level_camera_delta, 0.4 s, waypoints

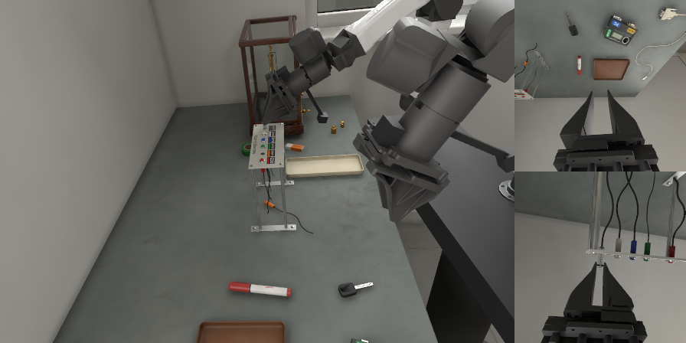R -23 441 837, -89 44 -11, 12 0 -99, 12. L 153 355 378, -50 87 -4, 9 1 -100, 25. Camera 1445, -6 58 81, 99 11 0

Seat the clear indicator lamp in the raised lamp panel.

R500510500500500500497 L500500500
